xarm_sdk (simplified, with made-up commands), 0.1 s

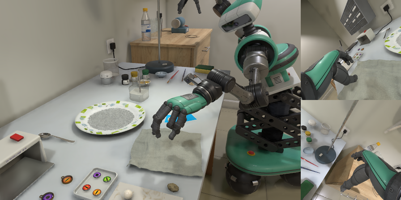R 521 28 323, 0 0 -100, 100 0 0, 96, tips 15 -12 123, 21 106 124, 4 106 125, -13 107 122, -28 104 102. L 378 917 71, 29 42 -86, -50 -70 -51, 42, tips 15 -18 125, 24 -75 125, 6 -76 125, -10 -40 66, -22 -39 60. Camera 210 1420 414, 35 -84 -42, -93 -37 -3
right.set_servo_cartesian([521.1, 28.2, 323.1, -180.0, 0.0, 90.0])
right.set_gripper_position(850)
right.move_thumb(14.9, -12.0, 123.1)
right.move_index(21.1, 105.6, 124.2)
right.move_middle(3.9, 106.3, 125.3)
right.move_ring(-12.6, 106.7, 121.6)
right.move_little(-28.1, 104.4, 102.2)
left.set_servo_cartesian([377.7, 916.9, 70.8, -149.3, 0.5, -35.3])
left.set_gripper_position(375)
left.move_thumb(15.1, -18.1, 124.6)
left.move_index(23.5, -75.2, 125.0)
left.move_middle(6.1, -75.5, 125.3)
left.move_ring(-9.9, -40.4, 65.8)
left.move_little(-21.7, -39.4, 59.6)

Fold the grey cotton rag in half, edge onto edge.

right.set_servo_cartesian([521.4, 28.0, 322.8, -180.0, 0.0, 90.0])
left.set_servo_cartesian([355.7, 880.9, 67.0, -152.8, 0.1, -38.5])
left.move_thumb(15.3, -17.5, 124.3)
left.move_index(24.0, -75.5, 125.0)
left.move_middle(6.3, -75.9, 125.4)
left.move_ring(-9.9, -40.3, 65.8)
left.move_little(-21.4, -39.5, 59.6)
